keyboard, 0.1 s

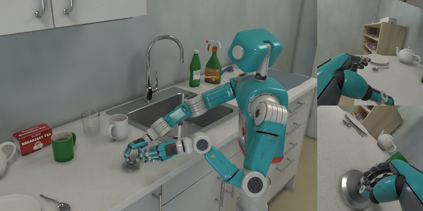R -100 659 1023, -26 93 -26, -93 -32 -19, 15, tips 10 20 81, 15 44 83, 2 44 83, -8 38 81, -18 40 72. L -32 527 881, -79 38 47, 57 21 79, 63, tips 10 8 81, 14 -69 82, 3 -70 83, -8 -70 80, -19 -69 68. Camera 857, 0 39 92, 100 0 0

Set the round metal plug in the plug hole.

R> a1 r7 x15 thumb 0 -1 0
